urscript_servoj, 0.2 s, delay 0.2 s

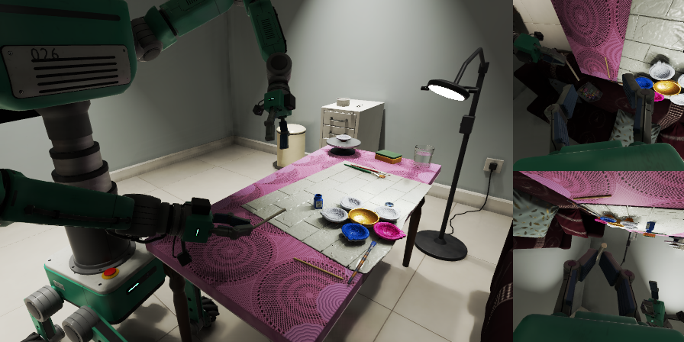R joints 72 24 59 97 -36 41 -57, 547 -4 126, 70 64 -32, -67 74 4, 6. L joints 127 34 18 108 5 -17 -29, 516 240 246, 21 -55 -81, 17 83 -53, 66. Torso joints 189. Camera 820 -470 480, -43 82 -38, 89 45 -3
servoj([1.2606, 0.4197, 1.0324, 1.6924, -0.6353, 0.7132, -0.9903]) # right
rq_move(242) # right
servoj([2.2174, 0.5990, 0.3156, 1.8910, 0.0936, -0.2888, -0.5093]) # left
rq_move(111) # left
set_torso([0.189])

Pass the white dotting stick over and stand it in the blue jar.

servoj([1.1762, 0.5094, 1.0728, 1.7516, -1.0922, 0.7223, -0.8106]) # right
rq_move(255) # right
servoj([1.7970, 0.7936, 0.7729, 1.8802, 0.0690, -0.1594, -0.7330]) # left
rq_move(140) # left
